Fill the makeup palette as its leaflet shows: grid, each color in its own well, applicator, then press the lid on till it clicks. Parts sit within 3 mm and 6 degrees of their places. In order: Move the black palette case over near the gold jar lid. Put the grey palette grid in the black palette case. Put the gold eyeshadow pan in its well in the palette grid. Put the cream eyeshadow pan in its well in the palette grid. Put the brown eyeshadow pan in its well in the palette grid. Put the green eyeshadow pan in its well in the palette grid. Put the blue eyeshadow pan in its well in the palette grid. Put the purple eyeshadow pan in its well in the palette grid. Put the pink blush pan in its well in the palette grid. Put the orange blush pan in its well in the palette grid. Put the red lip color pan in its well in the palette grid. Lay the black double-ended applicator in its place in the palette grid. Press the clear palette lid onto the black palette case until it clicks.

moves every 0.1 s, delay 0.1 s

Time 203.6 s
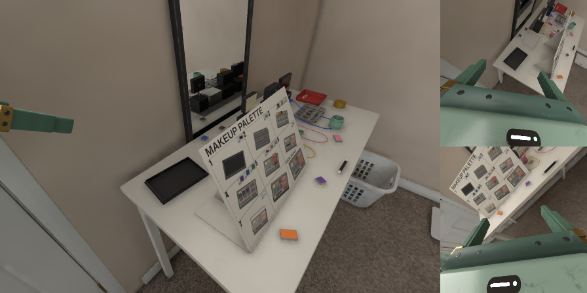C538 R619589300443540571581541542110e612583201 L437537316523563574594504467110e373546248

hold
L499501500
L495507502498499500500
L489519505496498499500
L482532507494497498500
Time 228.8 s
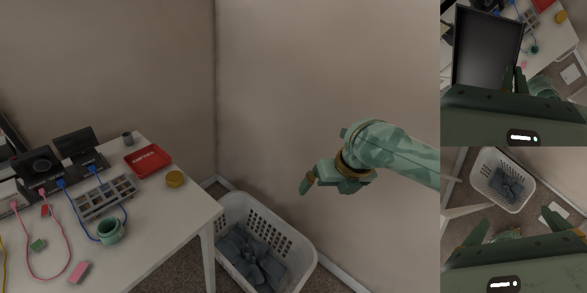C538 R571607341500596529600500499110e625566277 L398557304505593535599500486006e366544231

B503496502
hold
B501499501
hold
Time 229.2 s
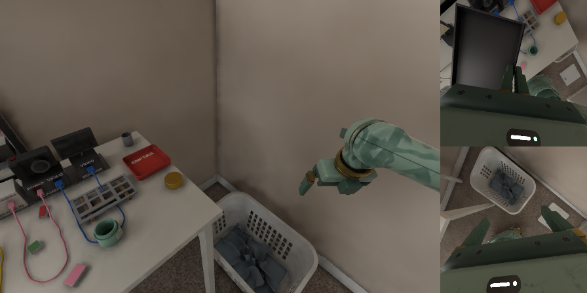C538 R571607341500596529600500499110e625566277 L398557304505593535599500486006e366544231

hold
hold
hold
L510503502500502500500
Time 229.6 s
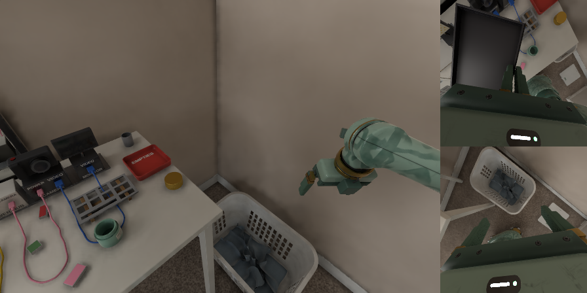C538 R571607341500596529600500499110e625566277 L398557305505593535599500486006e366544231

L522508506500504500500
L536515511500507501500
L545519513500509501500
L551521515501509500500
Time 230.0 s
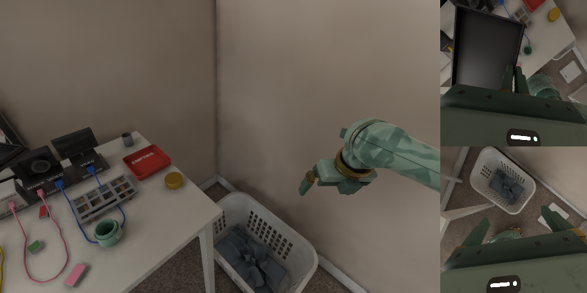C538 R571607341500596529600500499110e625566277 L409562308507594535598500479006e368546236

L553521515501510499500
L554522515500511500500
L554522515500510500500
L554522516501510500500
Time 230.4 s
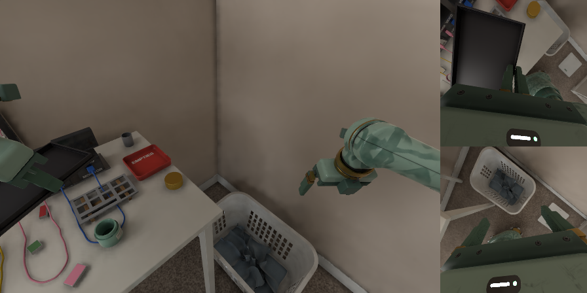C538 R571607341500596529600500499110e625566277 L432572314512594533593500464006e375553251

L554522516501510500500e532523534
L554522515501510500500e536524532
L554523515501510500500
L554522515501510500500
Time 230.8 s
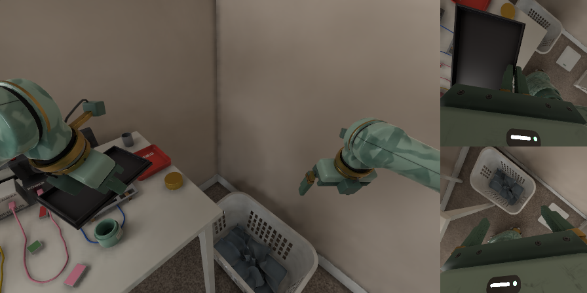C538 R571607341500596529600500499110e625566277 L455582321517593531587500451006e389562266

L552524515501510500500
L544532513501510500500
L534542509501510500500
L519551505501510500500e523543488
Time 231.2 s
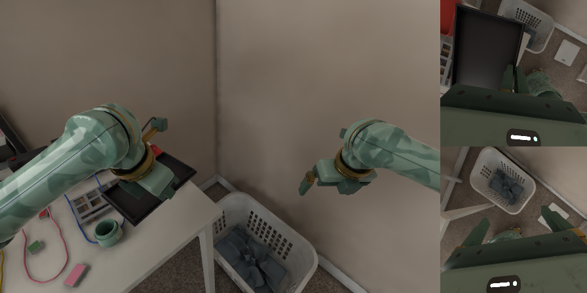C538 R571607341500596529600500499110e624566277 L476595327522593528578500438006e406571275

L507556501501509500500
L501556499500507500500
L499551498500506500500
L498539498501505500500
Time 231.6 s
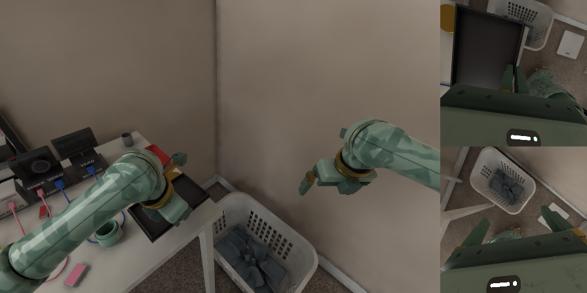C538 R571607341500596529600500499110e625566277 L480618327526593525570500429006e414587269

L498525499501504500500
L498512500
hold
hold
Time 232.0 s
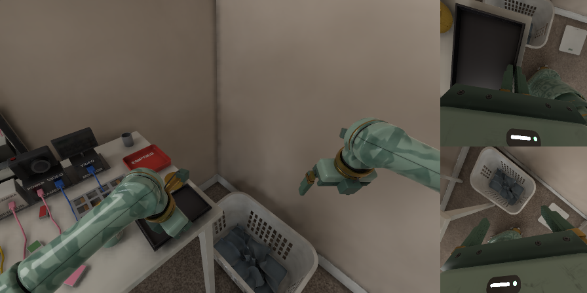C538 R571607341500596529600500499110e625566277 L480627327527593524567500425006e415593264

hold
L499500499
L500502499
L500504500
L500505500
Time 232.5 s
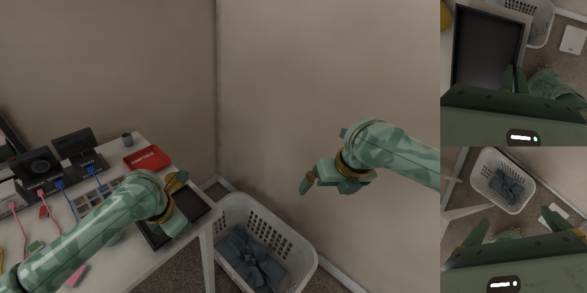C538 R571607341500596529600500499110e625566277 L479628327527593524567500426006e414593264

L500505499
L500504499
L499504499
L499505500
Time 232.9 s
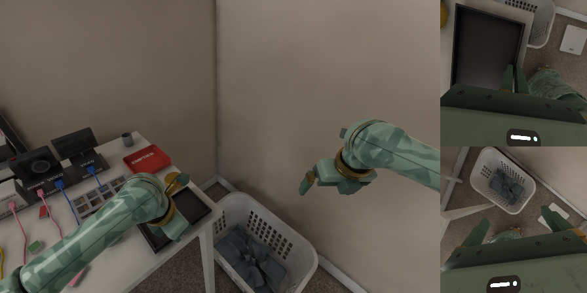C538 R571607341500596529600500499110e625566277 L479630327527593524567500425006e415594263

L500505500
L500505499e504505497
L500499500e500500500
L500499499
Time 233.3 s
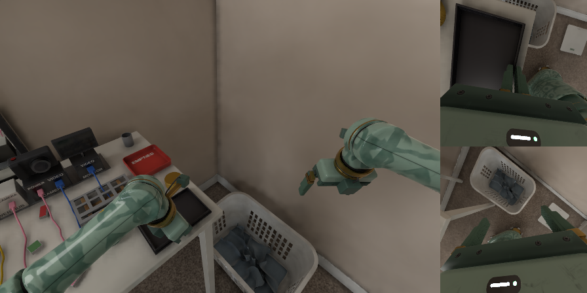C538 R571607341500596529600500499110e625566278 L479632327527593524567500426006e415595263

hold
hold
hold
L500499500
L500500500500500500514
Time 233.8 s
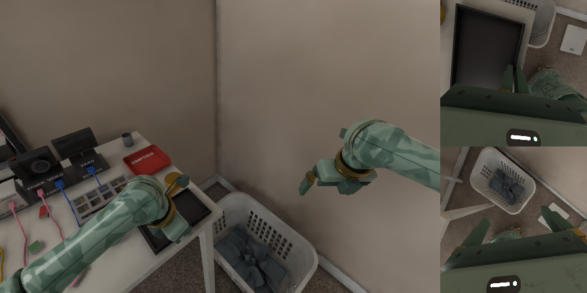C538 R571607341500596529600500499110e625566277 L479632327527593524567500426006e415595262

hold
L501499500
hold
hold
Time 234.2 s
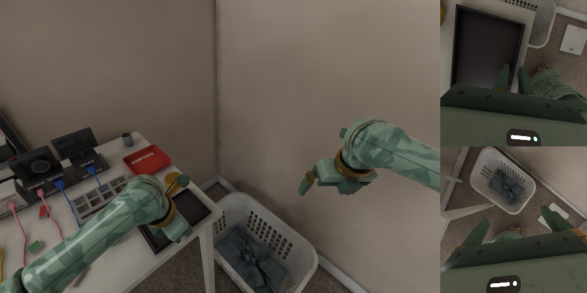C538 R571607341500596529600500499110e625566277 L480632327527593524567500426020e415594263

L500495500
L500489500
L500480500
L500472500
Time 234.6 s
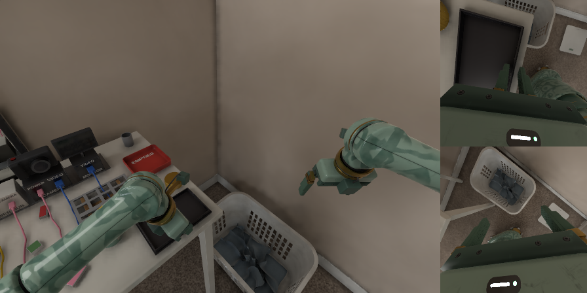C538 R571607341500596529600500499110e625566277 L479629327527593524567500426020e415594263

L500466500
L500466500
L500477500
L500491499
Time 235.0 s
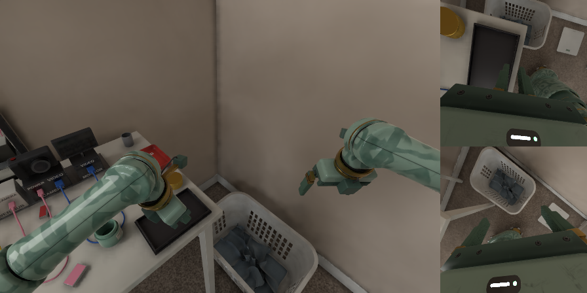C538 R571607341500596529600500499110e625566277 L479615328527593525567500426020e413587268

hold
L500499500
L500499500500500500503
L494500503500495500500
L485501506501489500500
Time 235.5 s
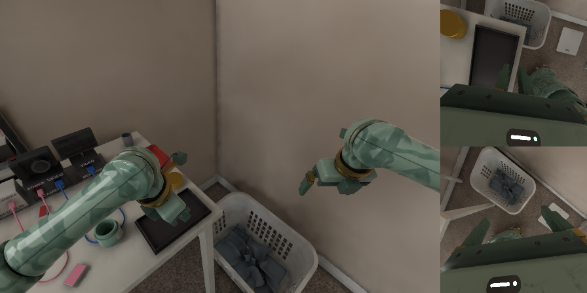C538 R571607341500596529600500499110e625566277 L479614327527593524567500425021e412586269

L475501510501483500500
L467502512501478500500e490501493
L463502514501474500500e490501493
L461502515501473500500e490499494
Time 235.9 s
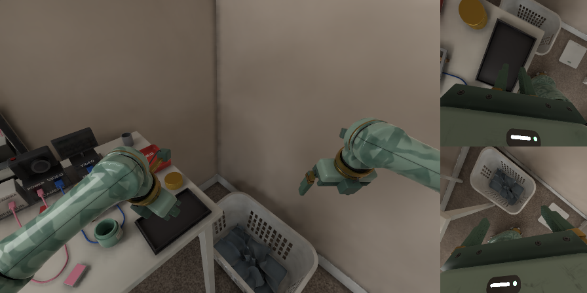C538 R571607341500596529600500499110e625566277 L470615332521593531582500443023e409586267

L461502515501473500500e491498496
L461502514501473500500e493498497
L461502514501473500500
L461501514501473501500
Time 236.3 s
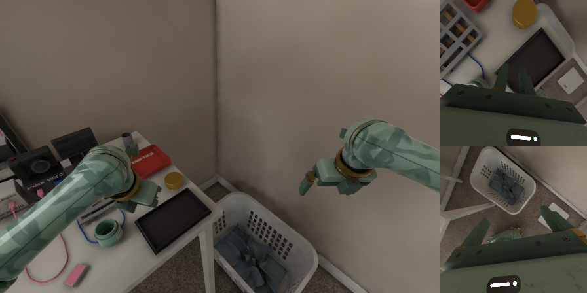C538 R571607341500596529600500499110e625566277 L453616338507593537598500480023e405586265

L461502514501473501500
L461502514501473500500
L461503513501472500500
L462505512501473500500
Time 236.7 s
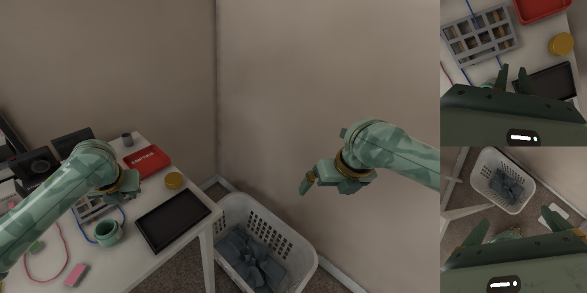C538 R571607341500596529600500499110e625566277 L436617345492592537598500521023e403584265

L461508513501474501500
L459511514501475501500
L466510512501481501500
L476508508501487501500
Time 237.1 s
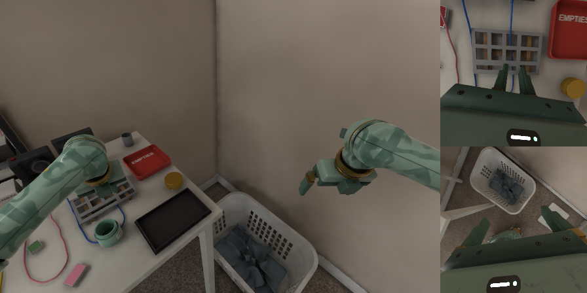C538 R571607341500596529600500499110e625566277 L419621351478592532582500557023e404582267

L488504503501493501500
L496501501
L499500500500500500500
hold
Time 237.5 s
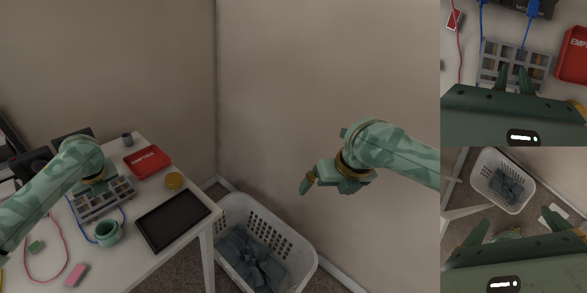C538 R571607341500596529600500499110e625566277 L413623353473592529574500567023e405581269

hold
hold
hold
L499507499500501500500
L498514499
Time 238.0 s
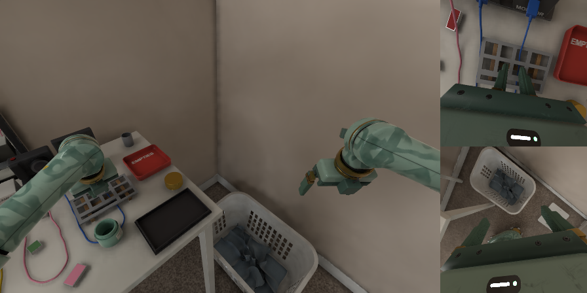C538 R571607341500596529600500499110e625566277 L413624354474592529574500567023e405581269

L498516499
L500512499
L500506499
hold
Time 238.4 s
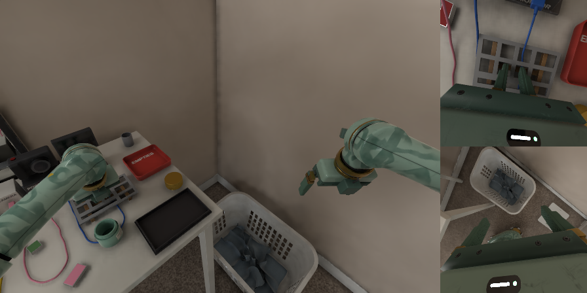C538 R571607341500596529600500499110e625566277 L412630353474592529575500566023e406582268

hold
L500499500500500500477
hold
hold
hold
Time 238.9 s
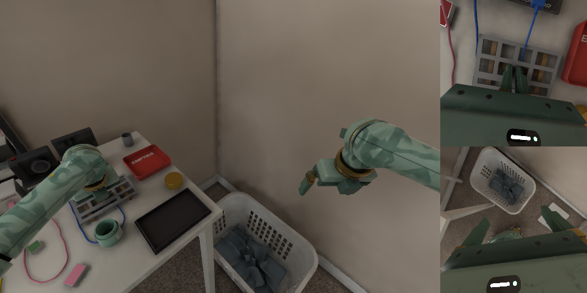C538 R571607341500596529600500499110e625566277 L412630353474592529575500566008e406583268

L500498499
L500491499
L500482499
L501471500
L500464500
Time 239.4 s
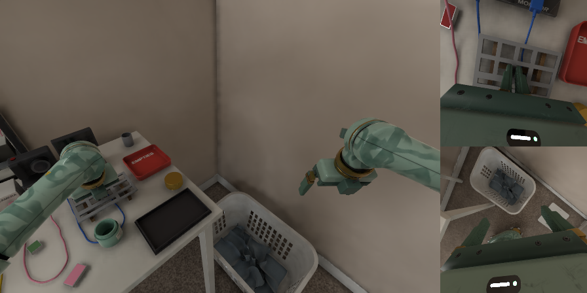C538 R571607341500596529600500499110e625566277 L412626353474592529575500566008e405582268

L500467500
L500476500
L500487499
hold
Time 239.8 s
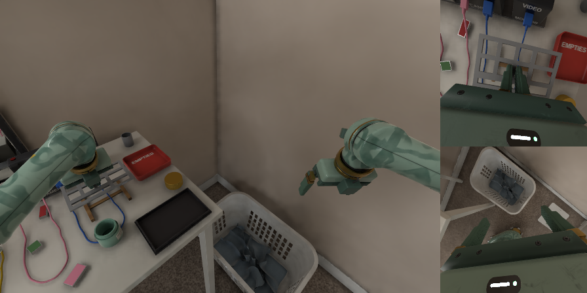C538 R571607341500596529600500499110e625566277 L412614353474592529575500566008e404578270

hold
hold
R490500500500498500500 L507494493
R478501501500496500500 L515489483
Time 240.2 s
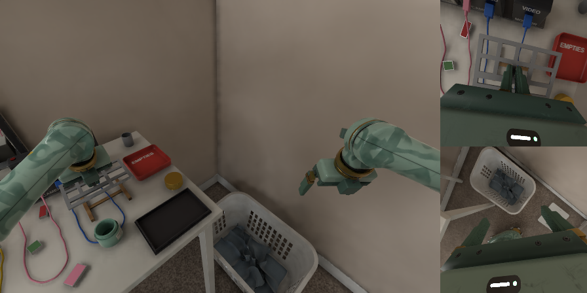C538 R571607341500596529600500500110e625566277 L412612353474592529575500566008e403577270

R464502503500494500500 L524487472500499500500
R454503503500492500500 L531488464
R448503504501490500500 L537493459
R445503504501489500500 L538499457499499499500e493502493
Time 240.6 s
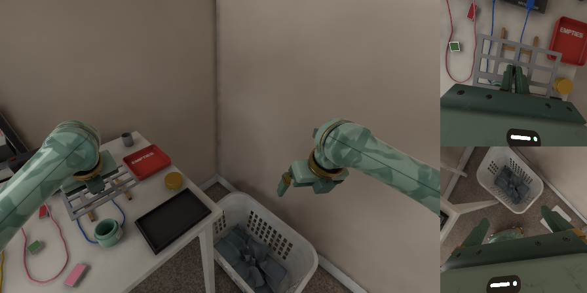C538 R554609342497596528600500510110e615573286 L423607340474592530574500567008e402580266

R443503503500490501500 L537506458e489493496
R443503504500490501500 L533511462e488486500
R443503504501489500500 L524511471e493490501
R444504503501490500500 L516509481
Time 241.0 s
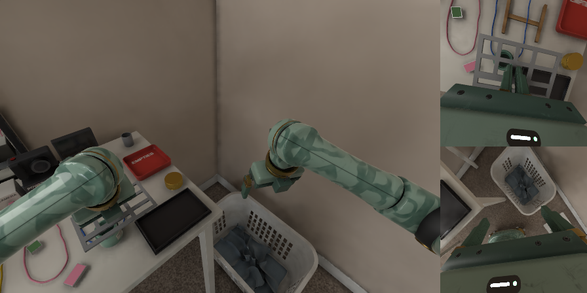C538 R530610345493596528597500525110e597581297 L438610323473592530574500567008e397579264

R448503503501491501500e455510512 L509505490
R454503503500491501500e460509508 L503502496
R466502502500493501500
R477501501501496501500
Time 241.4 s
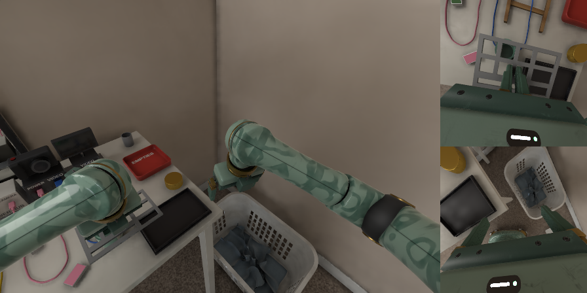C538 R508612346490596526592500538110e578584303 L441612320474592529574500567008e397578264

R489500500
hold
hold
hold
hold
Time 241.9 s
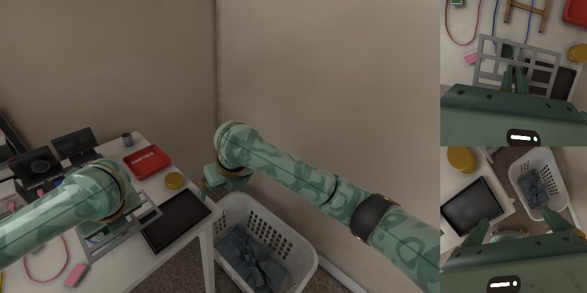C538 R504612347488596527592500540110e573585304 L441612320474592529574500567008e397578264

hold
B501496499
B504484498
B507469496
B509457495
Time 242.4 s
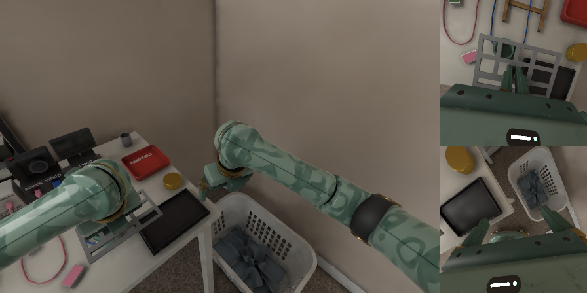C538 R505612347489596527592499540110e574585305 L441612320474592529574499567008e398578265

L503499500500499501500 B511452494
B511454494
B509461495
B505475497
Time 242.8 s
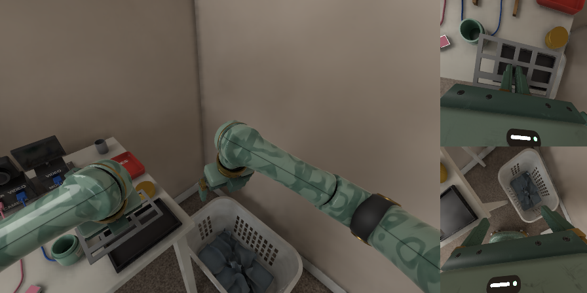C538 R504612347488596527592500540110e573585304 L441612320473592529573500568008e397578264

hold
hold
R498499499
hold
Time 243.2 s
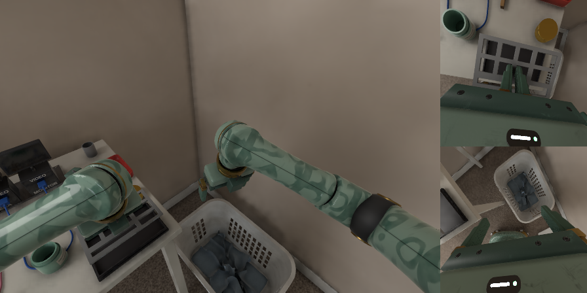C538 R504612347488596527592500540110e573585304 L441612320473592529573500568008e397578265

L501499500
hold
hold
hold
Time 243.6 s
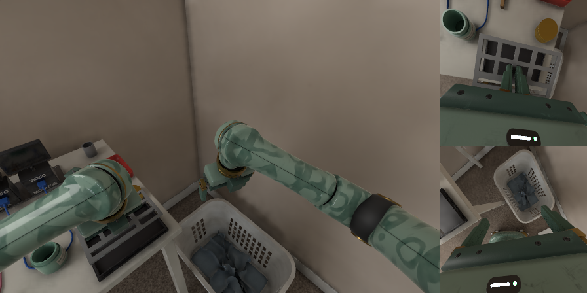C538 R504612347488596527592500540110e573585304 L441612320473592529573500568008e397578264

hold
L500510499
L501521499
L502524500
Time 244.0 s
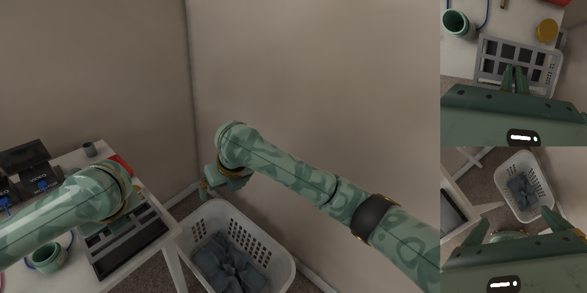C538 R504612347488596527592500540110e573585304 L441613320473592529573500568008e397579264

L501519500
L500511499
hold
hold
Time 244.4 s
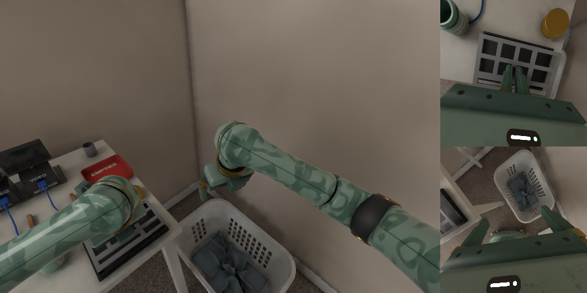C538 R504612347488596527592500540110e573585304 L441622320473592529573500568008e399585261

hold
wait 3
L498502502501501501500
L497505504503501502500
L496508505505500502500
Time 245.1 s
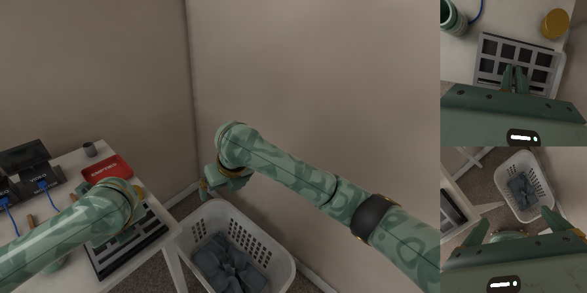C538 R504612347488596527592500540110e573585304 L441622320473591530574500568008e399585261

L496508505505500502500
L497509503e502508494
L498508501
L499507499501500500500
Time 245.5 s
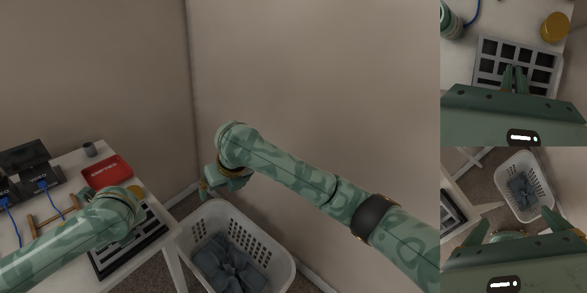C538 R504612347488596527592500540110e573585304 L439626322471589534574498568008e400588258

L500505497
L501503495
L500501495
L500501497498500500500
